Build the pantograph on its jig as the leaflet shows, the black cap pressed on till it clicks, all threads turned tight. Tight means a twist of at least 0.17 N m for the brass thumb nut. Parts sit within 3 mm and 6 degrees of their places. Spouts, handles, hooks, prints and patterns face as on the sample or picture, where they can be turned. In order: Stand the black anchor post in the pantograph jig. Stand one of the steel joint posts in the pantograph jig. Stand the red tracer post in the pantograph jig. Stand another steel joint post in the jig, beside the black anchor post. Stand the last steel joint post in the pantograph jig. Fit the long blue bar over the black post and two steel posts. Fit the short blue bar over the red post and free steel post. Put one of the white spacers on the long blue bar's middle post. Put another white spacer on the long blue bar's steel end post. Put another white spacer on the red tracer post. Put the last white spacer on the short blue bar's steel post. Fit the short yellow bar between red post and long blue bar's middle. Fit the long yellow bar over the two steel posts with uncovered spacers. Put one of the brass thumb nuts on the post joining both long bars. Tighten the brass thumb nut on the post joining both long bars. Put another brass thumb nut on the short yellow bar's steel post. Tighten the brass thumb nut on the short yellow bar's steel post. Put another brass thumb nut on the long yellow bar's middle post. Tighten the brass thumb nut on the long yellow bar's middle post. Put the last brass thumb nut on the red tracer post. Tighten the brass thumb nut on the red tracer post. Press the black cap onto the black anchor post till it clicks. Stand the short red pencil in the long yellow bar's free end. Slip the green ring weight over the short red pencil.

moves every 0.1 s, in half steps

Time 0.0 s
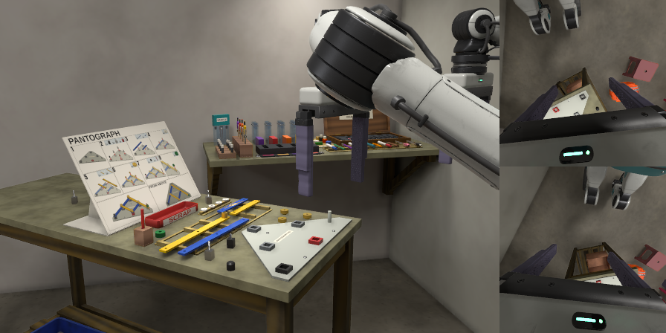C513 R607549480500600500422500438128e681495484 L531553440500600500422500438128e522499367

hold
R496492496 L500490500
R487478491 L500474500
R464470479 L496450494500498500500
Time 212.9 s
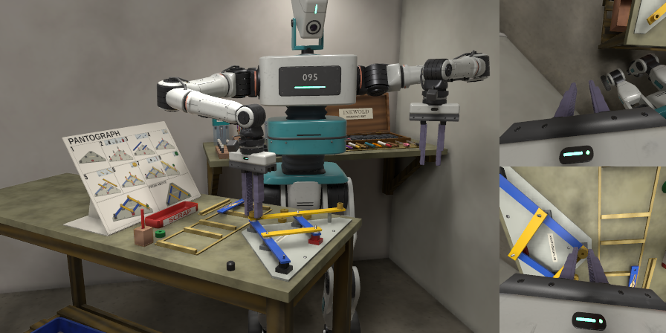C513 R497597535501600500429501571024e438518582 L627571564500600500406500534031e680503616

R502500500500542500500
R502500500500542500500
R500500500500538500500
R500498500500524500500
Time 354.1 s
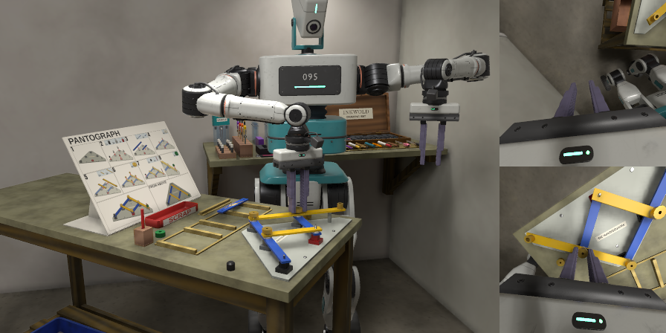C513 R528598543500600499406500466023e458522571 L627571563500600500406500534031e680502616

R500500500500524500500
R500500500500530500500
R500500500500528500500
R500500500500518500500
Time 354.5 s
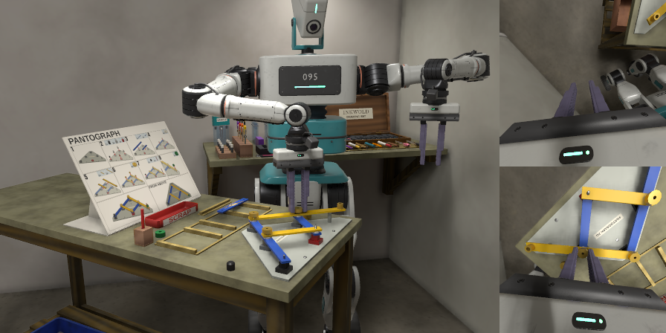C513 R528598543500600499401500484024e458522571 L627571563500600500406500534031e680502616

hold
hold
R500500500500502500510
hold
hold
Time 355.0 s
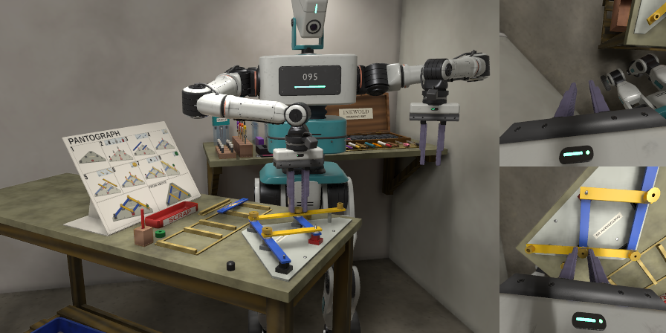C513 R528598543500600499401500485034e458522571 L627571563500600500406500534031e680502616

R500500500500500500500
hold
hold
R500500500500500500466
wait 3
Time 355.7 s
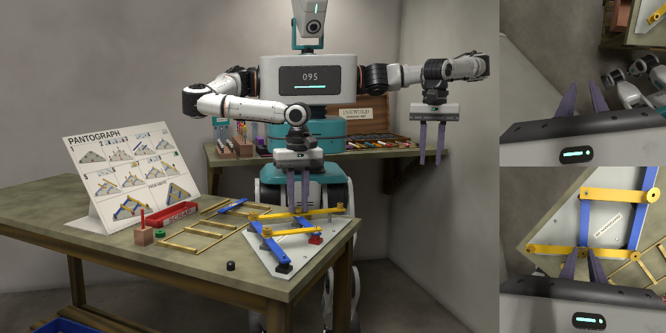C513 R528598543500600499401500485025e458522571 L627571563500600500406500534031e680502616

hold
hold
R500500500500508500500
R500500500500520500500
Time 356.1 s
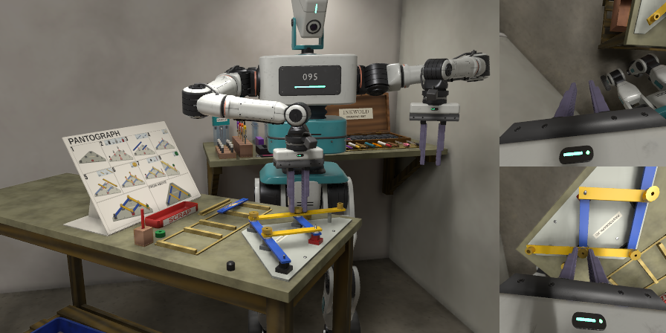C513 R528598543500600499401500489024e458522571 L627571563500600500406500534031e680502616

R500500500500530500500
R500500500500534500500
R500500500500526500500
R500500500500512500500
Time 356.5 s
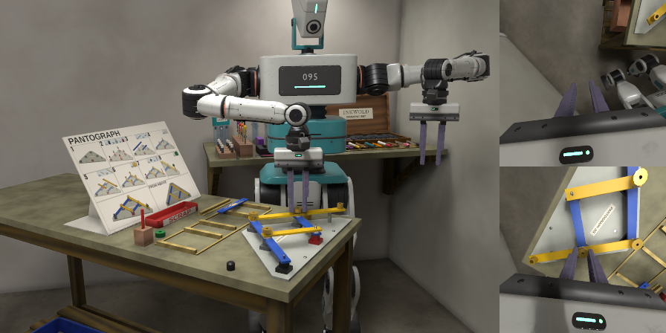C513 R528598543500600499400500508024e458523571 L627571563500600500406500534031e680502616

hold
hold
R500500500500500500510
hold
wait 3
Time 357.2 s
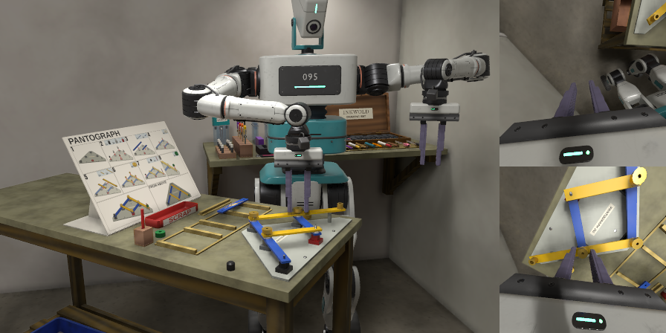C513 R528598543500600499400500510034e458523571 L627571563500600500406500534031e680502616

hold
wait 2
R500484500
R502470504500496500503
R512468523500478500500
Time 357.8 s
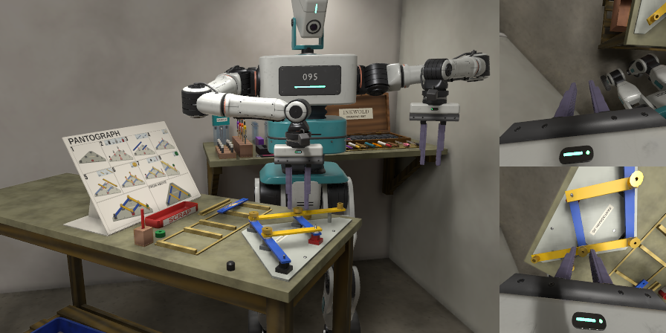C513 R528595543500600499400500509034e458521571 L627571563500600500406500534031e680502616

R522474546500456500507
R531486562500442500500
R533502566502438500500
R528528558502446500500
